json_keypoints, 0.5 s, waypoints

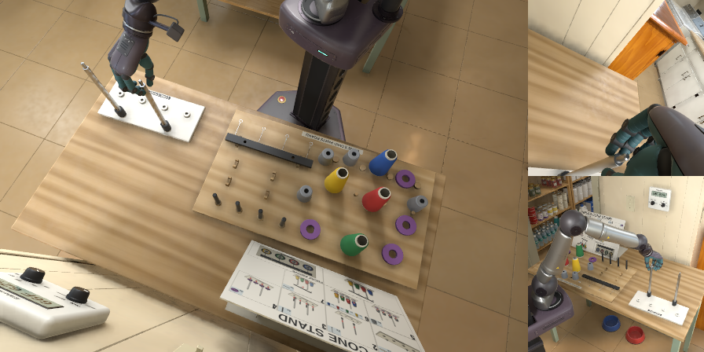R 597 -156 234, -2 -1 -100, 100 -1 -2, 13, tips 15 33 124, 21 61 125, 4 61 125, -13 58 122, -27 61 109. Base. Camera 764 361 871, -27 -20 -94, -65 76 2
{"arm": {"points": [599.5, -155.4, 354.0, 580.3, -156.2, 234.3, 613.6, -156.6, 233.6], "thumb": [14.6, 32.7, 124.0], "index": [21.3, 60.9, 125.3], "middle": [3.7, 61.0, 124.9], "ring": [-12.9, 58.2, 122.2], "little": [-27.2, 60.9, 109.4]}, "base": [0.0, 0.0, 0.000]}

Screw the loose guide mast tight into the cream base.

{"arm": {"points": [598.1, -158.1, 358.4, 590.1, -163.4, 238.4, 606.8, -152.5, 238.4], "thumb": [15.2, 41.5, 123.1], "index": [21.2, 55.1, 124.6], "middle": [3.8, 56.9, 124.4], "ring": [-12.9, 52.7, 121.9], "little": [-27.2, 54.2, 109.4]}, "base": [-0.1, 0.1, 0.000]}
